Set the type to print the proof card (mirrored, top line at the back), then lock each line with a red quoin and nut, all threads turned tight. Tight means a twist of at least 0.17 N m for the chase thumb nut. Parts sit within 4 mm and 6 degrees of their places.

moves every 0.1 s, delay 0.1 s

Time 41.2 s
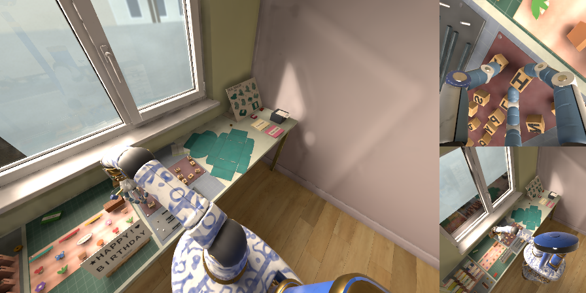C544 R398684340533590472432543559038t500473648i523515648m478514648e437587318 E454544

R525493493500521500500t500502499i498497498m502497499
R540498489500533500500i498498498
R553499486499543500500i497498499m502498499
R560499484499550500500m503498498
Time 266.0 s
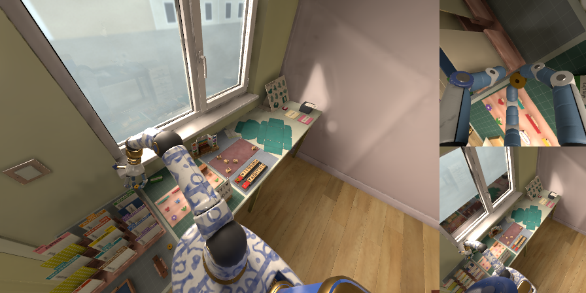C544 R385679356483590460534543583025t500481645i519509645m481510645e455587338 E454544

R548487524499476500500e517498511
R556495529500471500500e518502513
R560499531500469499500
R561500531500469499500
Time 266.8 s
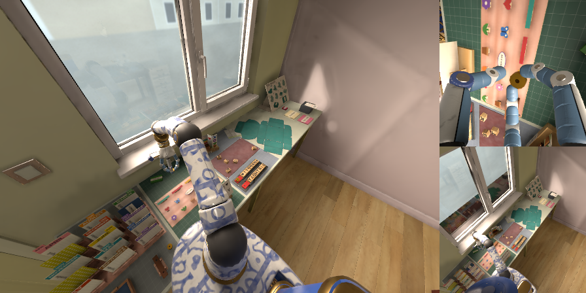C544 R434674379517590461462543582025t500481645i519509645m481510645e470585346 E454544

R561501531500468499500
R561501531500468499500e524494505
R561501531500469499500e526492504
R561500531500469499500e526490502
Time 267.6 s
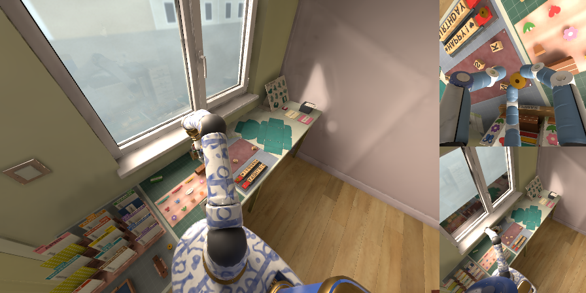C544 R487674405542590490412543520025t500481645i519509645m481510645e492578348 E454544

R544504522500477499500
R530509516501484500500
R516518509501492500500
R506527503500497500500
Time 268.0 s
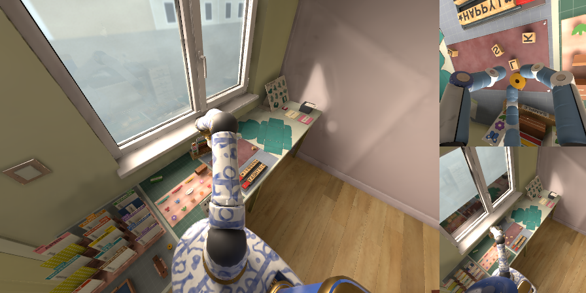C544 R504677414543590503410543494025t500481645i519509645m481510645e501575347 E454544

R501534501
R500537500
R499537500e498523511
R499535500e500523510
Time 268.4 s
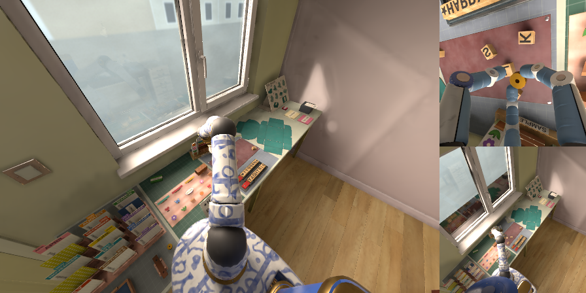C544 R505692414543590503410544492025t500481645i519509645m481510645e501583352 E454544

R500529500
R500522500
R500512500
R500504500
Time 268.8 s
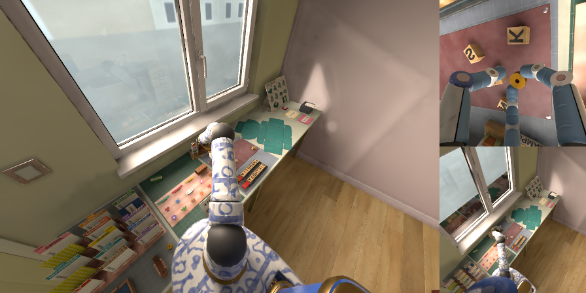C544 R504703414544590503410544492025t500481645i519509645m481510645e500592355 E454544

R500500500
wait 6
R500501500
R500503500
R500505500
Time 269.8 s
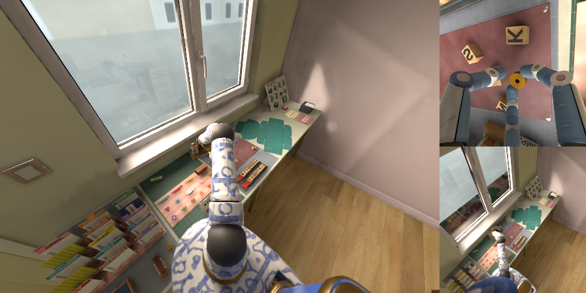C544 R504704414543590503410544492025t500481645i519509645m481510645e500592355 E454544

R500507500
R500509500
R500509500
R500508500
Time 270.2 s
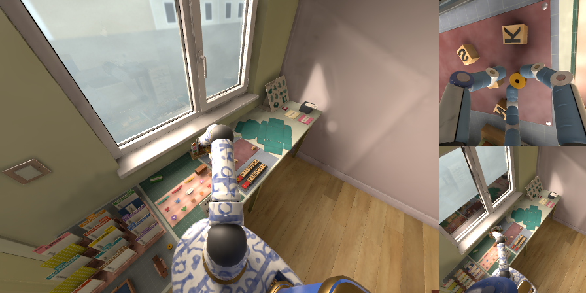C544 R504707414543590503410544492025t500481645i519509645m481510645e499595356 E454544

R500507500
R500506500t500497501i499501500m501501500
R500504500t500493501i503504501m497503501
Rt500491501i506505501m494505501
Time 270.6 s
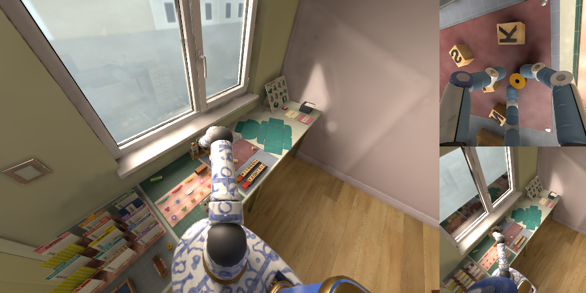C544 R504710414543590503410544492026t500480645i519509645m481510645e499597357 E454544

Rt500493501i507505501m493505501
Ri507506501m493505501
Ri506506502m493505502
Ri506506502m494505502
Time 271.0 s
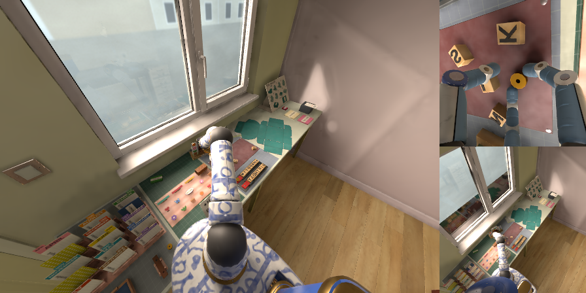C544 R505710414544590504410544492038t500471647i523512645m477512645e499597357 E454544

R500501499m494505502
R500497499i506506502m494505502
R499492500m495505502
R500486500i504504502
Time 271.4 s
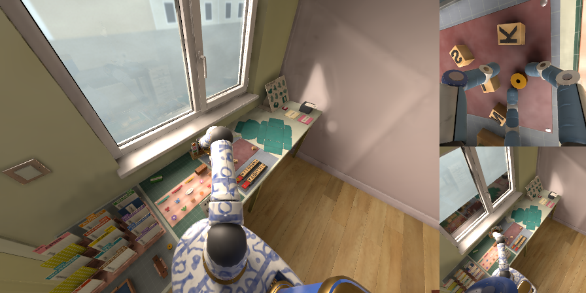C544 R505710414543590503410544492044t500471647i526515646m473515647e499596357 E454544

R500481500i499498500m502499500
R500480500500498501500i497497499m503497499
R500484499499496504500m503497499
R501491500498491510500
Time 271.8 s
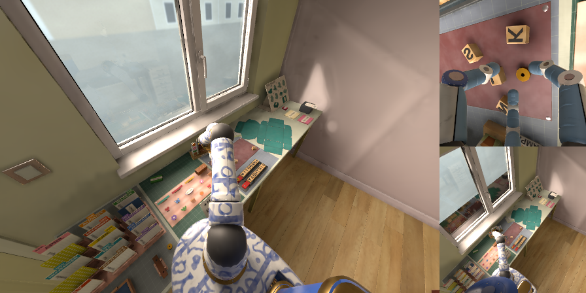C544 R504703414543590504410543491047t500471647i528517647m472516647e500591355 E454544

R501498500497485515500i499499500
R500501499494480520500i499499500
R499501500492478522500
R500501501493480518500
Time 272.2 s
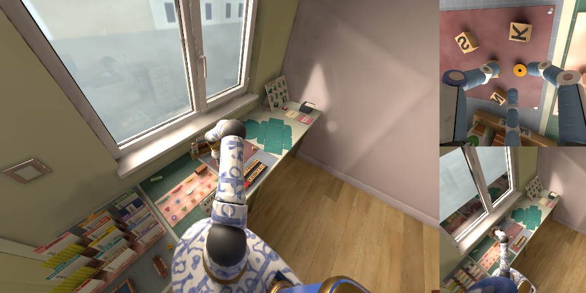C544 R504701414522597506407523471044t500471647i526515647m474515647e513586352 E454544

R501502500494485514500
R500505500496492508500
R500508500498497504500
R499509500
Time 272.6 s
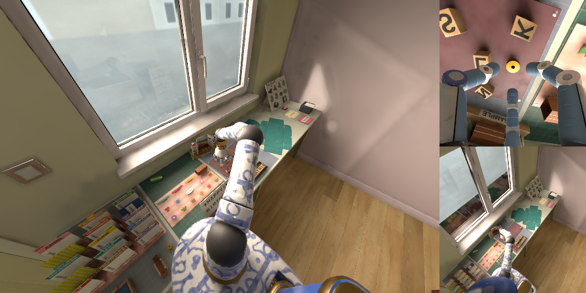C544 R503702414501600500414501450044t500471647i526515647m474515647e526592351 E454544

R500509500
R500506500
hold
hold
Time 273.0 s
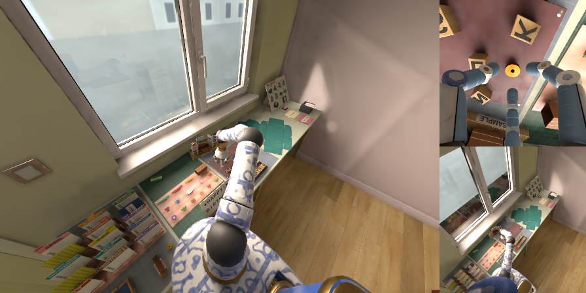C544 R503706414500600500414499449044t500471647i526515647m474515647e526595352 E454544

hold
R500502500
R500504500
R500506501e502506501
R500508501e502507501
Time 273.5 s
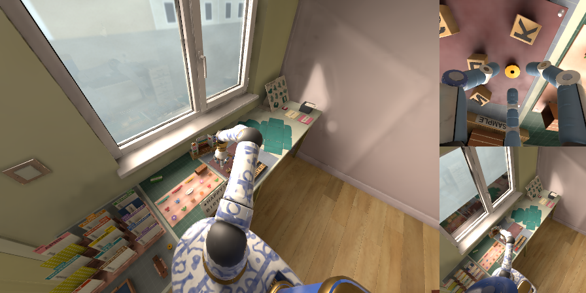C544 R503707414500600500414499449044t500471647i526515647m474515647e526595353 E454544

R500508500e500506502
R500508500t500503500i498499500m503499500e499505502
R500507500t500509500i493496500m508496500e499505502
R500505500t500513500i490494500m511494500e500504501
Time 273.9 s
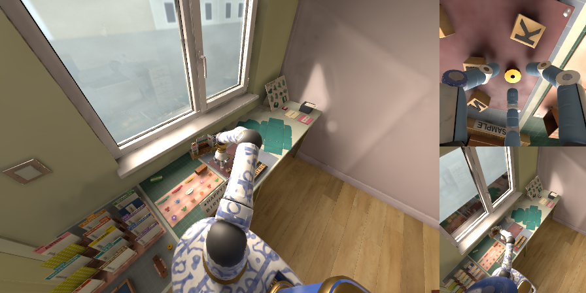C544 R503710414500600500414499449043t500471647i525515647m474515647e527598353 E454544

Rt500503500i495497500m505497500
Rt500505498i493496497m507496497
Rt500510496i488493494m512493494
Rt500515494i483490491m517490491
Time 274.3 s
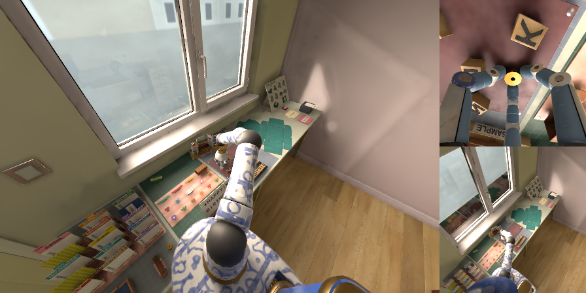C544 R503711414500600500414500449024t500480646i517510646m483510646e527599354 E454544

Rm515491492
Ri486492493
R500498500
R500496500
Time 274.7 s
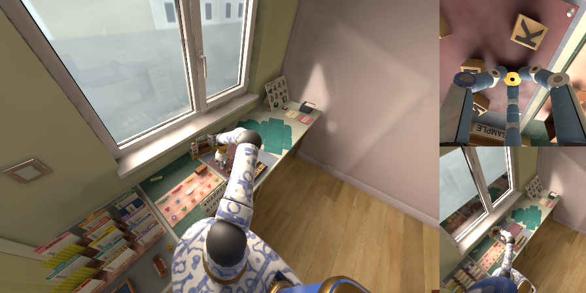C544 R503711414500600500414500449018t500483646i515509645m486509645e527599354 E454544

R500491500i487491493m513491493
R500486500
R500483500
R501484499500499500500
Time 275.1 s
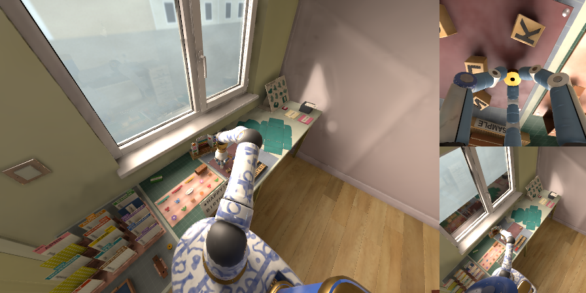C544 R503708414500600500414500449019t500483646i515509645m485509645e527596353 E454544

R505488494500495500500
R511494487500490500500
R523497475500479500500
R534499463499469500500
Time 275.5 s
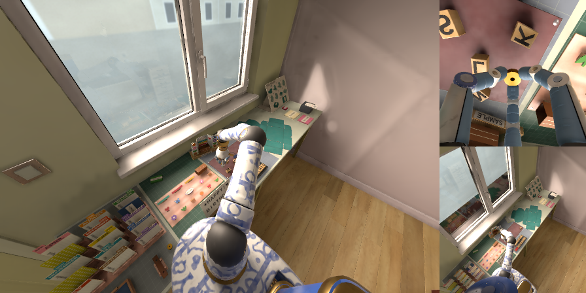C544 R505703411500600500418500443019t500483646i515509645m485509645e530591350 E454544

R541499454499462500500e540483472
R543500451499459499500e542484467
R544500450500459499500
R543501452499460500500
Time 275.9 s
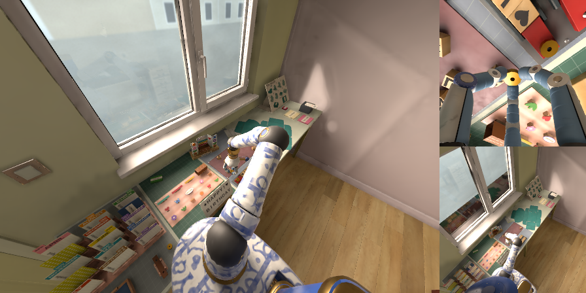C544 R521703393500600500459500409019t500483646i515509645m485509645e545584338 E454544

R536500459499465500500
R528501468499473500500
R517502481499484500500
R508504492499493500500
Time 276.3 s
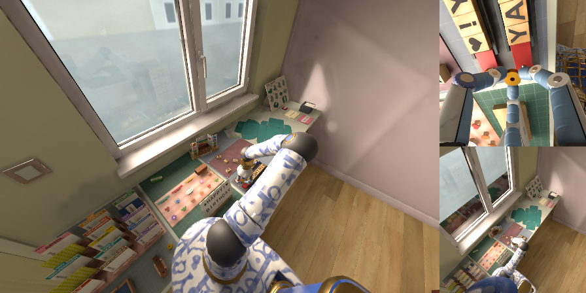C544 R536703375500600501509501400019t500483646i515509645m485509645e558579324 E454544

R502505498
R500505500
R500503500
R500501500
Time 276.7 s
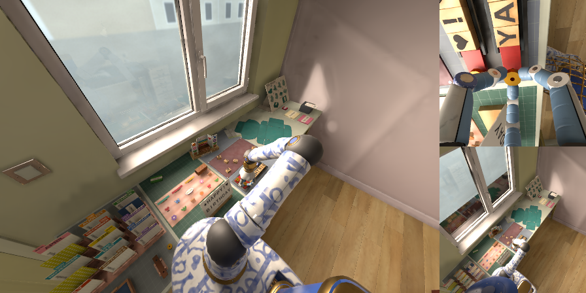C544 R539705372500600500516500401019t500483646i515509645m485509645e559580323 E454544

hold
R500500500
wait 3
R500500500
R499502500
R499503500
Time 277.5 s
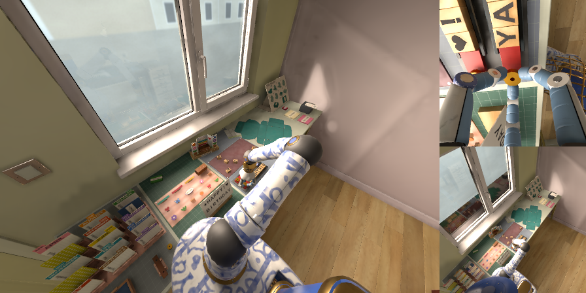C544 R539705372500600500515500401019t500483646i515509645m485509645e559581323 E454544

R500504500
R500504500
R500503500
R500502500
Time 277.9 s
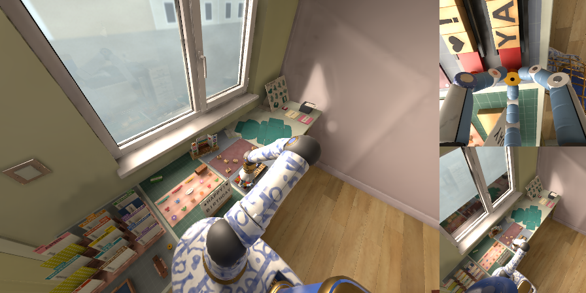C544 R538707372500600500515500401019t500483646i515509645m485509645e559582324 E454544

hold
hold
R500500500500507500500t500514493i487489492m514490492e500501500
R500500500500516500500
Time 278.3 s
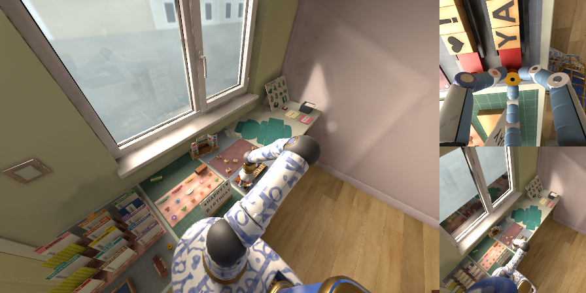C544 R538707372500600500514500401019t500483646i515509645m485509645e559582324 E454544

R500500500500527500500
R500500500500538500500
R500500500500547500500e489492506
R500500499500553500500i485491492
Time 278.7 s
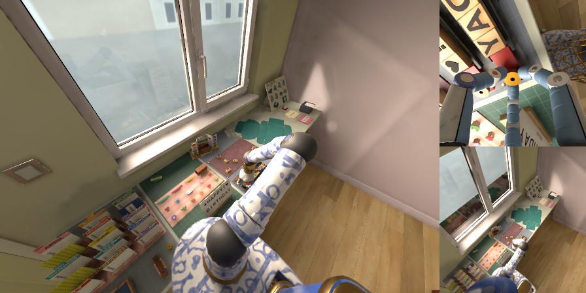C544 R538707372500600500468500405018t500483646i515508645m486509645e557580326 E454544

R500500499500556500500
R500501499500557500500
R499500499500556500500
R499500499500556500500
